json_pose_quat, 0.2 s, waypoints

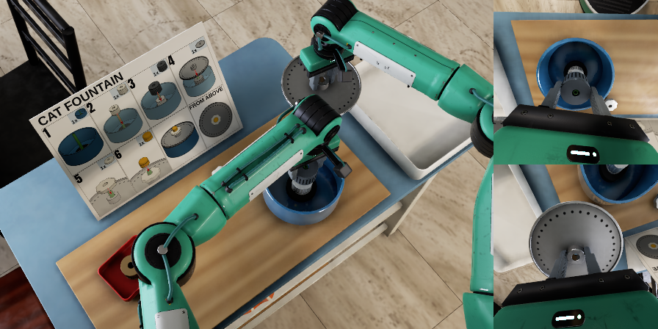R 740 -334 969, -1 0 -100, 1 100 0, 33. L 577 -206 935, 0 0 -100, 0 100 0, 55. Base. Camera 167 135 2045, 39 -19 -90, -44 -90 0
{"right": {"position": [0.740, -0.334, 0.969], "rotation": [0.004, -0.003, -1.000, 0.000], "gripper": 0.033}, "left": {"position": [0.577, -0.206, 0.935], "rotation": [0.001, 0.000, -1.000, -0.002], "gripper": 0.055}, "base": [0.000, 0.000, 0.000]}

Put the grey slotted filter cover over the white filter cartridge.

{"right": {"position": [0.740, -0.335, 0.969], "gripper": 0.001}, "left": {"position": [0.577, -0.206, 0.916], "gripper": 0.045}}
